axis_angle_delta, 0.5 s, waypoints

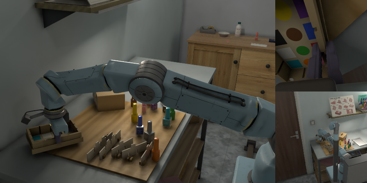R 764 94 56, 0 0 -100, -77 64 0, 8. Base. Camera 180 822 634, 34 -85 -41, -92 -38 2

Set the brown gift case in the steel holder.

position: -6.1 -11.1 6.0; rotation: 0.00 0.00 1.00 31.7; gripper: 0.0
base: 0.0 0.0 0.0
